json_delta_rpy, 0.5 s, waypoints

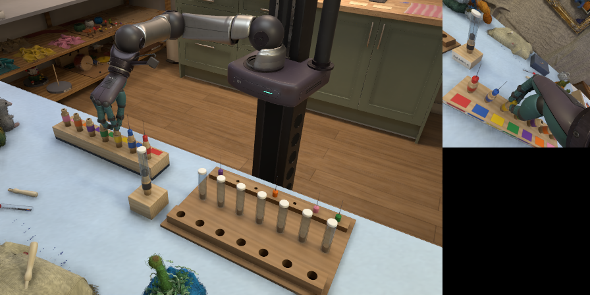R 585 -137 121, 3 3 -100, 99 16 3, 4, tips 15 35 125, 25 52 126, 6 56 125, -10 43 55, -22 41 51. Base. Camera 1062 639 666, -63 -52 -58, -64 77 1

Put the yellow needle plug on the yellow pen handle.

{"arm": {"position": {"x": 0.0, "y": 0.0, "z": 2.0}, "rotation": {"roll": -0.5, "pitch": -0.5, "yaw": 0.0}, "grip": 0.15, "thumb": {"thumb_x": 0.2, "thumb_y": -6.2, "thumb_z": -0.2}, "index": {"index_x": -0.1, "index_y": 8.6, "index_z": 0.0}, "middle": {"middle_x": 0.1, "middle_y": 6.5, "middle_z": -0.1}, "ring": {"ring_x": 0.0, "ring_y": -0.4, "ring_z": 0.9}, "little": {"little_x": 0.3, "little_y": 0.0, "little_z": 0.0}}, "base": {"forward": 0.1, "left": 0.2, "turn_left": 0.0}}
